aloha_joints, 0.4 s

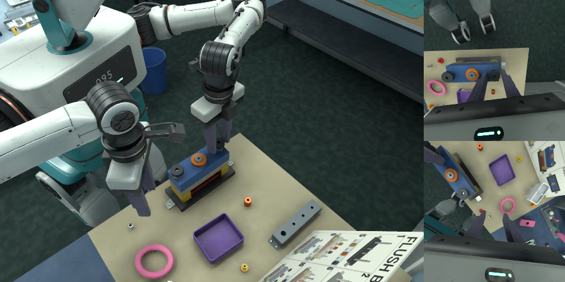R joints 128 39 -104 111 -59 90 38, 379 -147 183, 0 0 -100, 51 -86 0, 50. L joints 103 31 -86 107 104 -97 -113, 402 96 129, 0 0 -100, 19 98 0, 40. Torso joints 238. Base. Camera 677 -333 745, -37 53 -77, 84 55 -2
[1.801, 0.535, -1.500, 1.868, 1.818, -1.690, -1.977, 0.31, 2.232, 0.677, -1.821, 1.941, -1.036, 1.563, 0.656, 0.39, 0.238, 0.000, 0.000, 0.000]

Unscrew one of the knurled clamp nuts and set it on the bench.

[1.797, 0.532, -1.493, 1.869, 1.815, -1.695, -2.041, 0.17, 2.232, 0.677, -1.821, 1.942, -1.036, 1.563, 0.657, 0.39, 0.238, 0.000, 0.000, 0.000]
